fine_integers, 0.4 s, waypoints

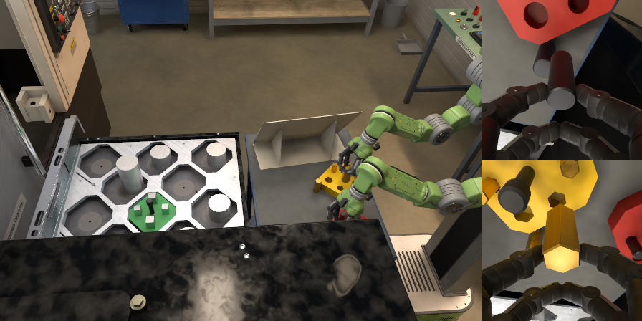R 563 -66 161, 36 13 -92, -34 94 0, 24, tips 19 -19 147, 18 21 147, -18 5 142, -18 -6 142. L 656 182 160, 28 12 -95, -38 93 1, 19, tips 18 17 147, 18 -18 147, -18 -7 142, -18 4 142. Base. Camera 1060 920 1302, -6 -68 -73, -100 6 2
56325,-6629,16142,-4712,27082,960,2404,1850,-1948,14685,1842,2056,14705,-1842,542,14212,-1842,-580,14211,65567,18215,16043,-5460,27892,967,1943,1809,1704,14687,1842,-1839,14683,-1842,-669,14205,-1842,440,14185,0,0,0

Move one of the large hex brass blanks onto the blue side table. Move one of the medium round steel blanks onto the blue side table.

50922,-1064,14634,-1822,27456,462,927,1840,-3,13965,1842,-676,13566,-1842,-570,13669,-1842,471,13725,72770,18054,14136,-1887,28200,421,487,1810,-234,13874,1842,879,13471,-1842,526,13615,-1842,-663,13656,4,19,4
